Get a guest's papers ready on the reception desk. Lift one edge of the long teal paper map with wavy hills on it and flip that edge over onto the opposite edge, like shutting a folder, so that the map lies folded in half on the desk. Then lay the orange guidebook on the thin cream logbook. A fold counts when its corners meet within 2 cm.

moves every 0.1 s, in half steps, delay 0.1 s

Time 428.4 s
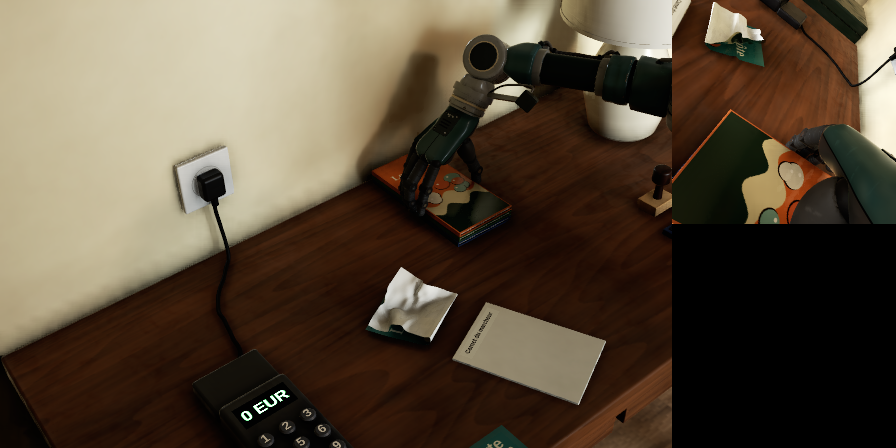C538 R531708529504600496418501442096t515484620i521607623m504608624r488606621l472603603e618656506

R501424488498498500500l500499500
R496424466500492500500i500496502m500499501
R487444439500484500500t500503501m500498501
R480472419500480500500t500503501
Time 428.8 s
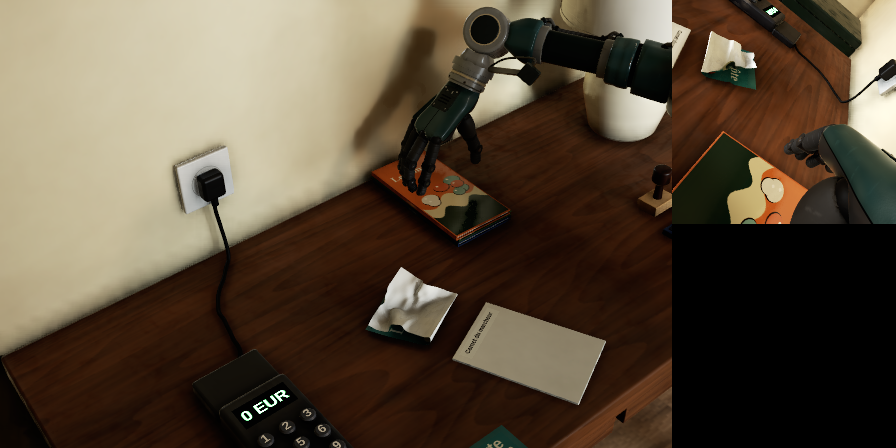C538 R530696525504600496420500439096t515486621i521604625m504607624r488605622l472601603e618652506

R478488413500478500500t500497500r500499500l500504498
R487498439500484500500t500500501i500498500m500496500r500497500l500502500
R496498470t500501501
Rt500504502i500499500l500498501
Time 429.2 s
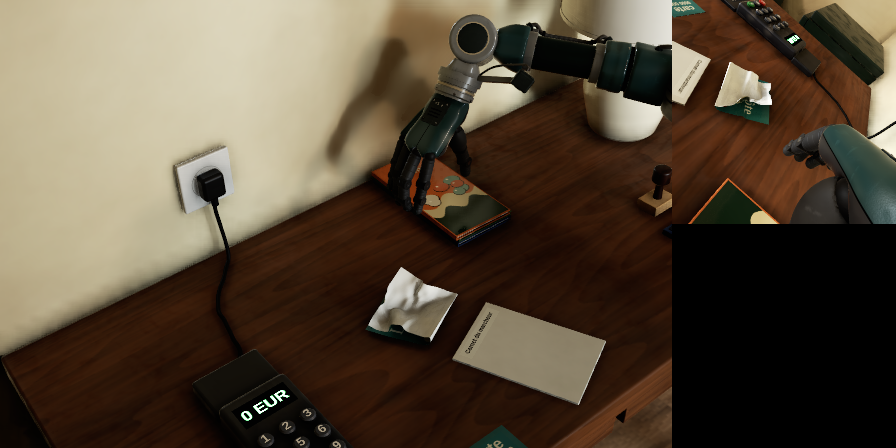C538 R526693511504600496429500430096t515487622i521601625m504603625r488603622l472604603e616652505

R504498498500500500500l500498501
Rt500499500i500505499m500505500r500505499l500503498
R504502506500502500500t499491496i500510495m500510497r500511496l500510494
R507506518500506500500t499487493i500514492m500515493r500511495l500514491
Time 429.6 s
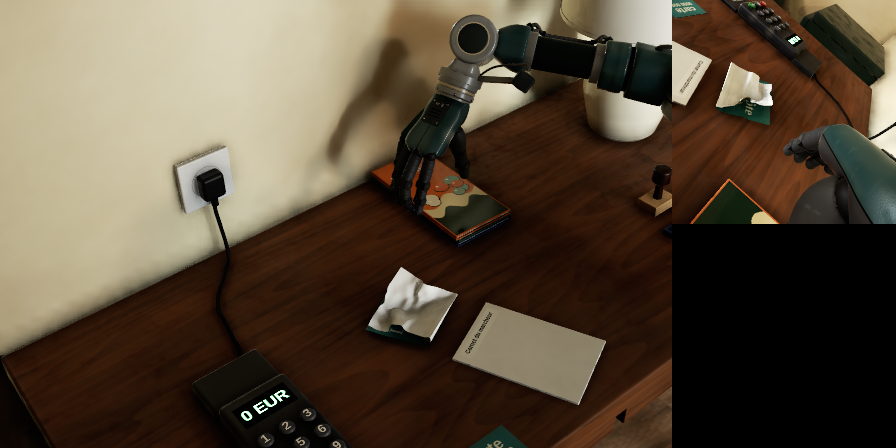C538 R526693511504600496429500430096t516488623i521604625m504605625r488605621l473601604e616652505

R512510531500510500500t500486492i500514492m500512493r500512493l499516488
R515510539500512500500t500491494i500512493m500510494r500509494
R515512543500512500500i500506495r500508495
R515512541500512500500m500503498
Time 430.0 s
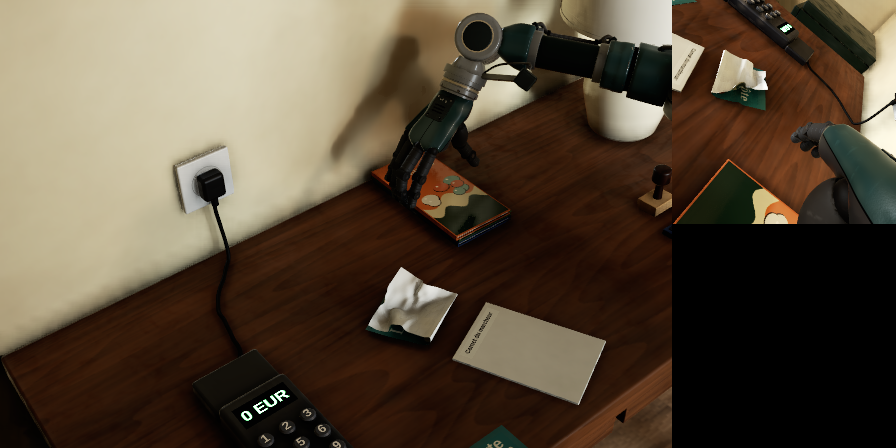C538 R528695518504600495424500435096t515474615i521621616m504620617r488619614l472617592e617653506

R513512537500512500500
R512510533500510502500
R510508527502508502500
R509506519502506500500
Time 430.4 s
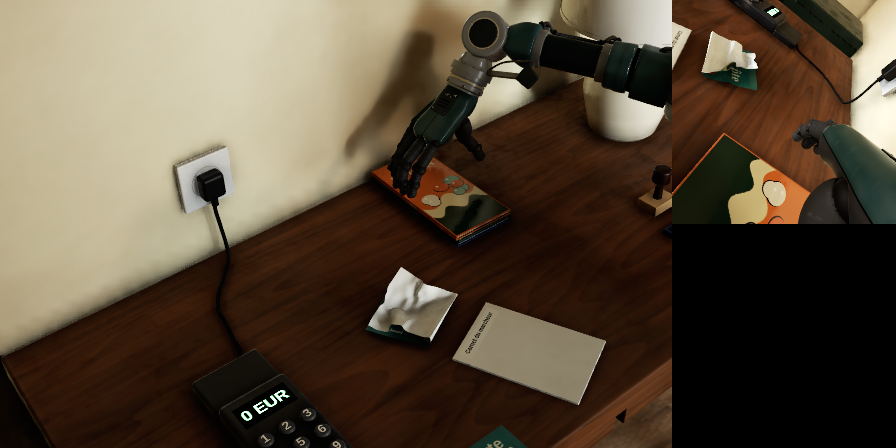C538 R530698526503600495420499441096t515473614i521620614m504621616r488622612l472618591e618654506

R507502510
hold
hold
R504506496t500503501i500499501m500497502r500498502l500497502
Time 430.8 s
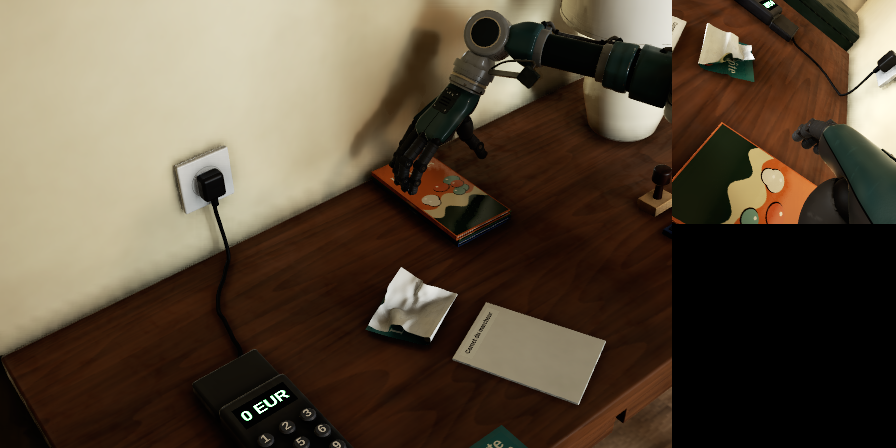C538 R531699529504600495418500442096t515473614i521621614m504622616r488622612l472618591e618654506

R504516496m500499500r500497502
R506526498t500513505i500495502m500496501l500498502
R506530498498500502500t500501501i500499501m500499500
R506532498t500508504i500496502m500497502
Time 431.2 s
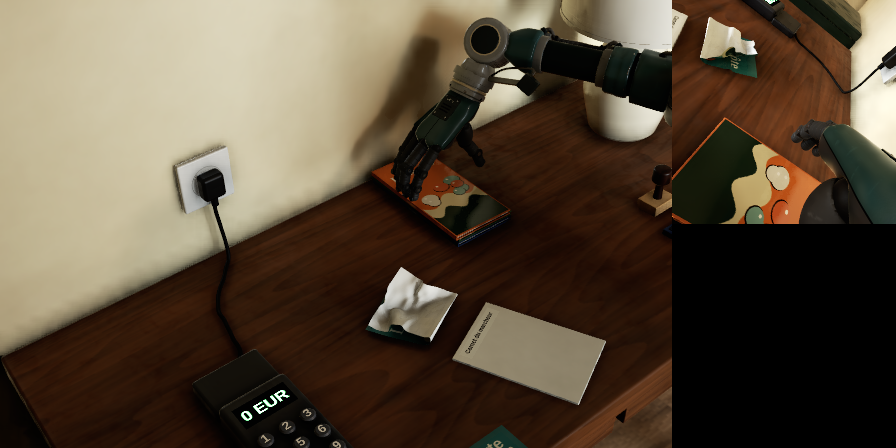C538 R531703529504600495418500442096t515480617i521618616m504619617r488619614l472616593e618655506

R504526498t500495498i500502500m500500501
R504518498t500502501i500499500
R504510496t500495498i500501500
R504506496
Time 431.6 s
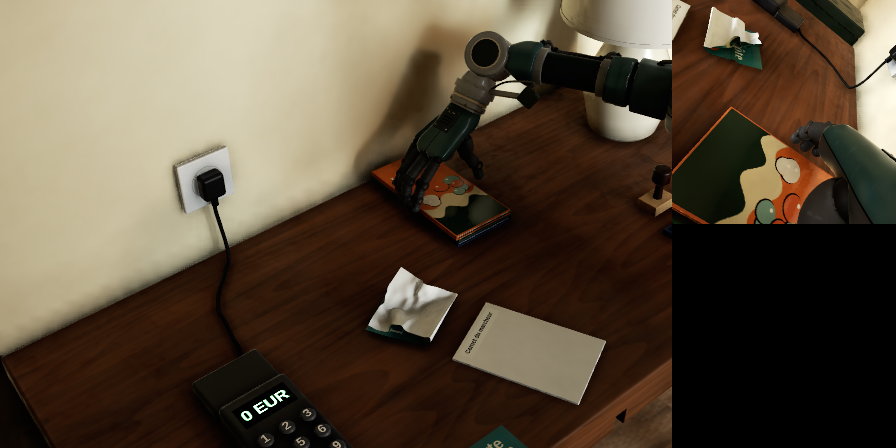C538 R531708529503600494418499442096t515480618i521617616m504618618r488619614l472615594e618658506

hold
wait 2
Rt500505503i500494504m500495504r500495504l500495504
Rt500511506i500489507m500489507r500489507l500490508
Rt500511506i500488507m500488507r500488507l500489508
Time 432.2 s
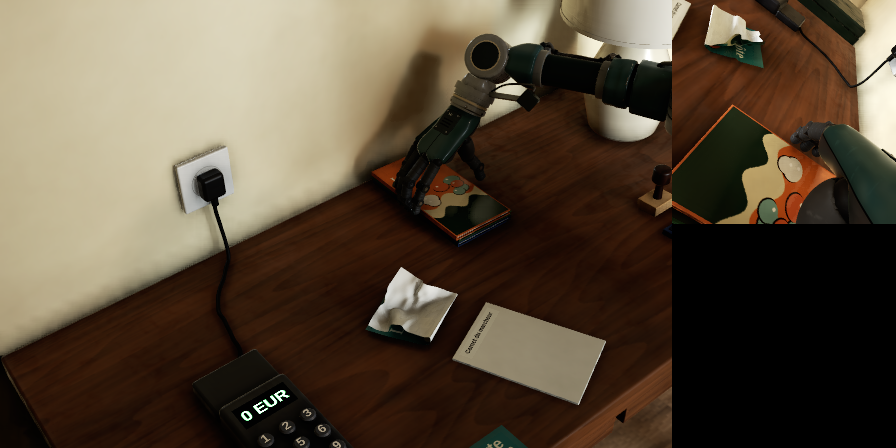C538 R531709529503600494418499442096t515478618i521615619m504616620r488617616l472613596e618659506

Ri500492504m500488504r500488504l500490506
Rt501502501i500501498m500495501r500495502l500495503
Rt501506502i500496501m500500499r500501500
Rt500510503i500496502m500501500r500499501
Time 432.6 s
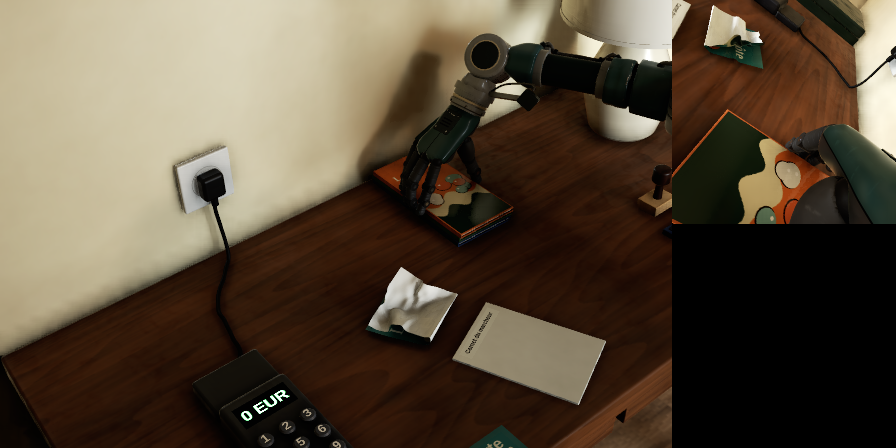C538 R531708529503600494418499442096t515483621i521608623m504606625r488606621l472602603e618658506

Rr500499500
Ri500497501r500499500
Rm500498500
hold
hold
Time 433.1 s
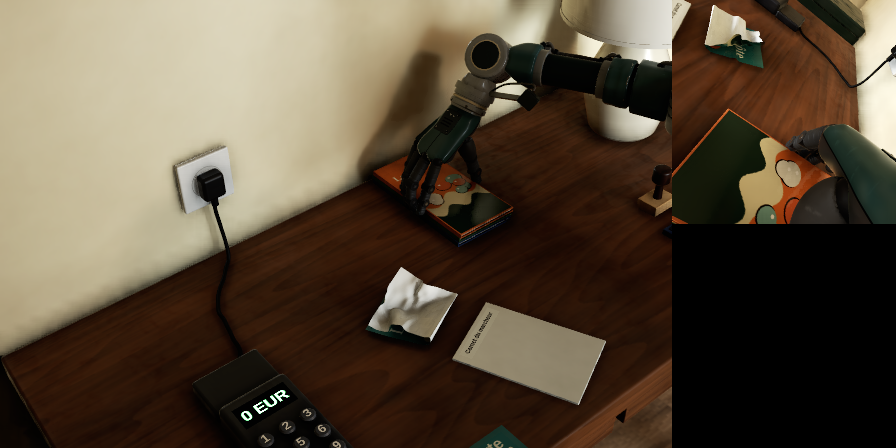C538 R532709529503600494418499442096t515485622i521608623m504608624r488608621l472602604e618659506

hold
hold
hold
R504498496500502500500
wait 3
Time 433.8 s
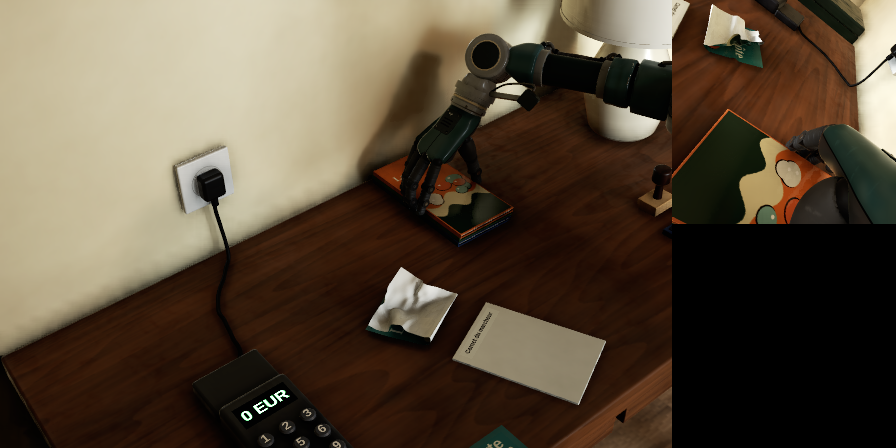C538 R532709529503600494418499443096t514486622i521608623m504608624r488608621l472602604e619658506

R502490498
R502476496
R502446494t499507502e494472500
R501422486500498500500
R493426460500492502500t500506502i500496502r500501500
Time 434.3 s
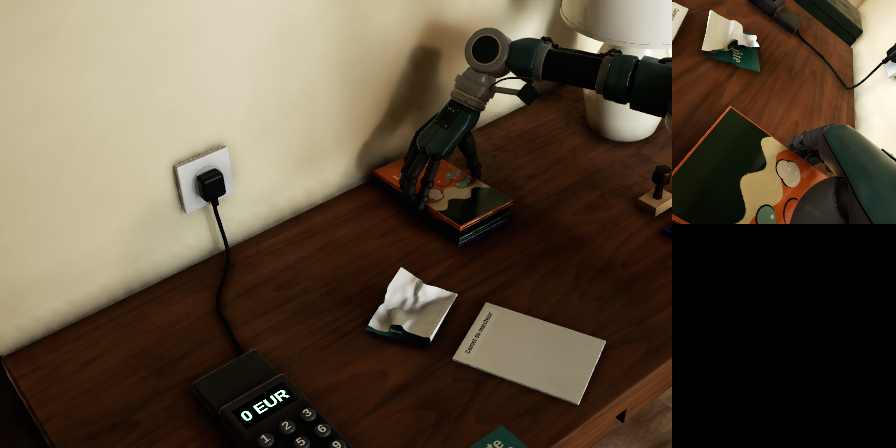C538 R531702529503600494418499443096t514490623i521606624m504607624r488607621l472602604e619654507

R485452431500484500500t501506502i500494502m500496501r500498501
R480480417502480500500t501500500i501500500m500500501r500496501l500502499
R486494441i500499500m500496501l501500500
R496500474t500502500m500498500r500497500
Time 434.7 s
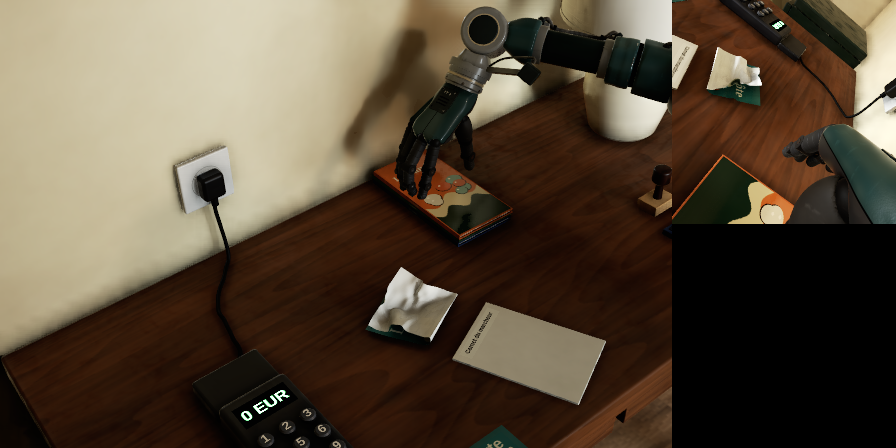C538 R529694518503600495423499436093t515494625i521600626m504604625r488606622l471602603e618652507

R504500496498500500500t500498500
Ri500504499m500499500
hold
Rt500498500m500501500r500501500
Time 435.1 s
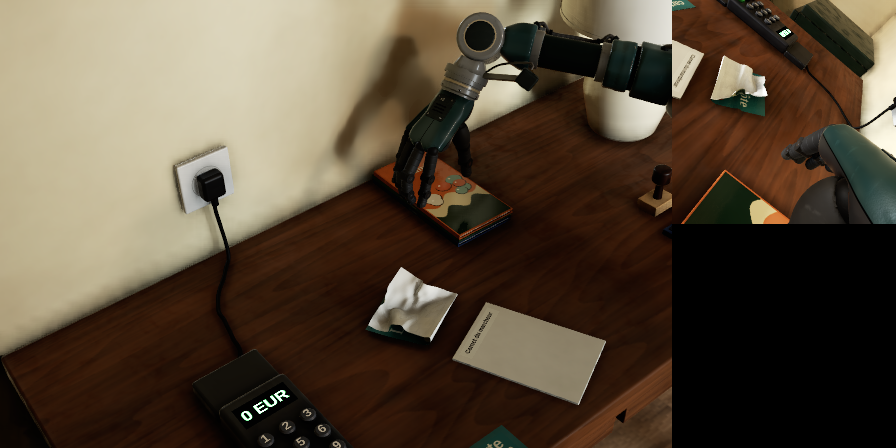C538 R528694515504600495425499434093t515493624i521598626m504602625r488602622l472602603e618653507

R504498502t500494498i500507497m500507499r500507499l499505497
R505500510500502500500t500487494i500514493m500512495r500512495l500509494
R507502518500504500500t500485492i500515492m500513493r500513494l500513490
R508504521502506500500t500487493i500514492m500512493r500508495
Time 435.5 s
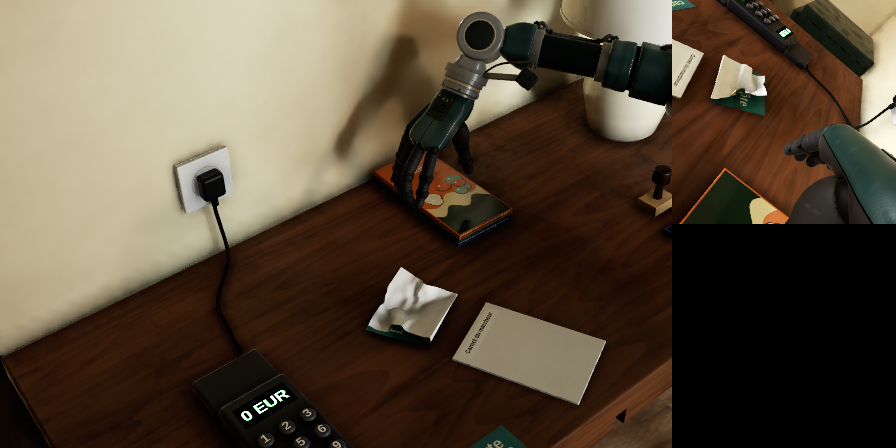C538 R528694516504600494424499435096t515483621i521608623m504611623r488611619l472608600e618653506

R508504525502506500500t499493495i500511493r500508495l499507494
R508504525502506502500t501497498i500508495
R508504525500506502500t500499498i501508494
R508502525500506500500i501506495
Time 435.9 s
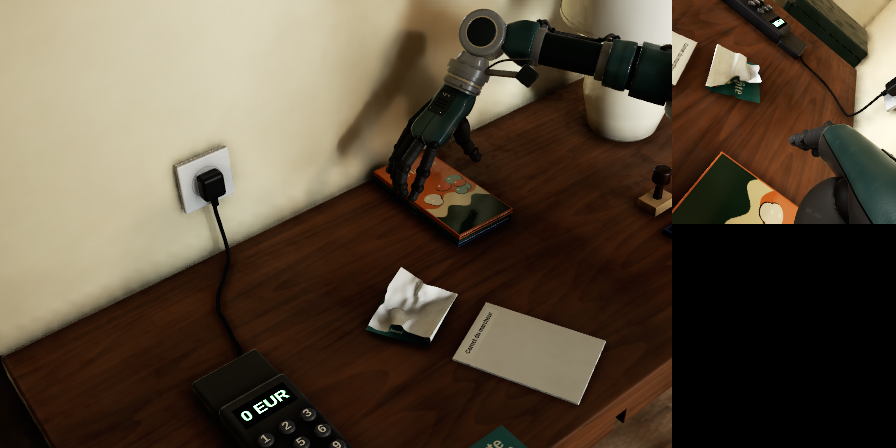C538 R529695521503600495422499437096t515474616i520617619m504620617r488620614l471617592e618653506

R508502525500506500500i501505496
R508504523502506500500i500504496
R508508523502506500500i500504496
R507512520i500504496
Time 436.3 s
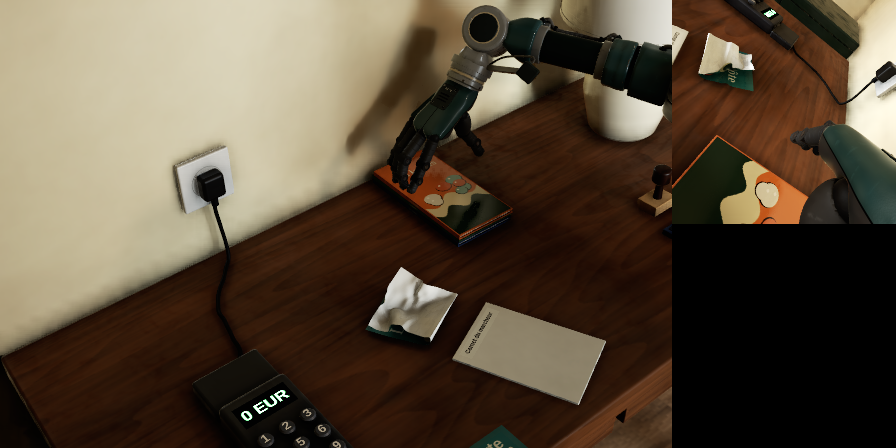C538 R530696528503600495419499441096t515473614i521620618m504620617r488621613l471617592e617653506

R505518512500502500500i500504496
R504520504i500503497
R504518500i500503497
R504512498i501503497
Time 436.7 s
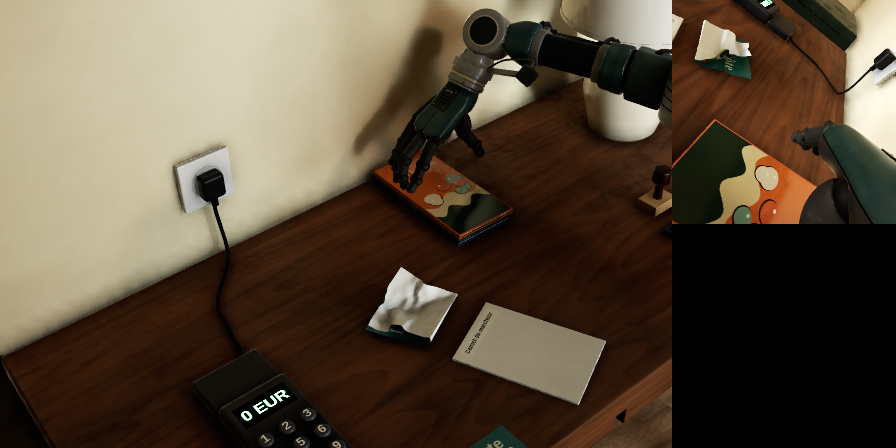C538 R530700531503600495418499442096t515473614i521620617m504620617r488621613l471617592e615655505

R504506496i501503497
Ri501504496
Ri500504496
Ri500504496
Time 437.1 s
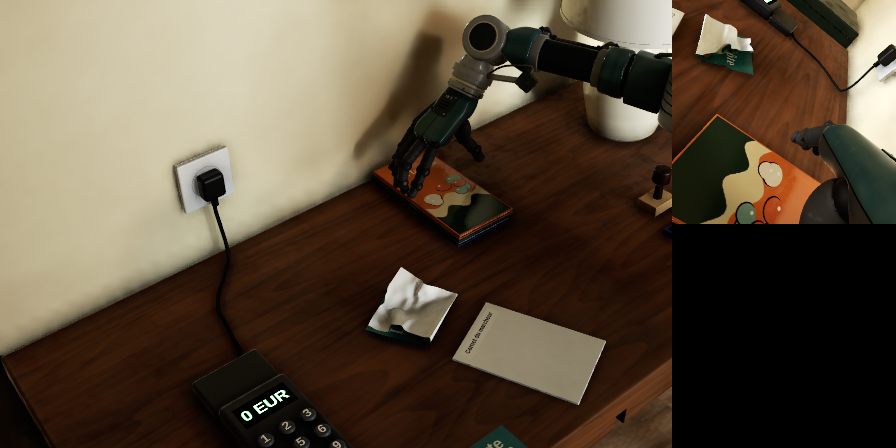C538 R530702531503600495418499442096t515473614i521620617m504620617r488621613l471617592e615655505

Ri500503497
Ri500503497
Ri500503497
Ri500503497
Ri500503497
Ri500503497
Ri500504496
Ri501504496
Ri501504496
Ri501503497
Ri500503497
Ri500503497
Ri500503497
Ri500504496
Ri500504496
Ri500504496
Ri500503497
Ri500503497
Ri500503497
Ri501503497
Ri501503497
Ri501503497
R504504496t503503503i500500499m500497502r500497502l501497503
R504512496i500500499
R504520496t502503502i500501498
R502526496t498501500
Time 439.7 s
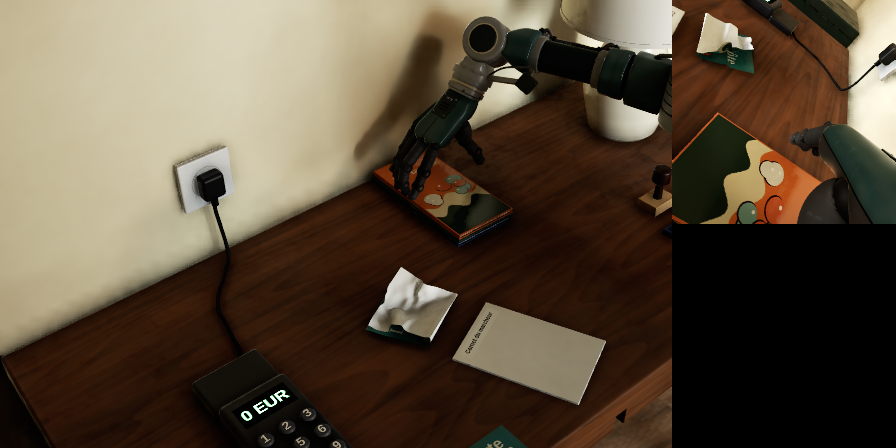C538 R531703531503600495418499442096t517475616i521617619m504618618r488619614l472615594e615656505

R502524496
R504520496t498500500
R506512496
hold
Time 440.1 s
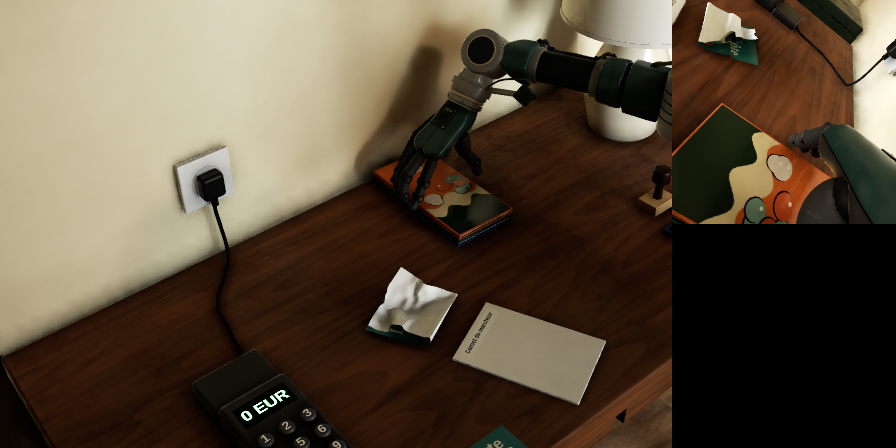C538 R530708531503600495418499442096t515477617i521616619m504617619r488618615l472614595e615658504

hold
hold
Rt500506503i500485506m500494504r500494504l500495504
Rt500511506m500489506r500488507l500490508
Rt500511506i500491504m500488506r500487506l500489508
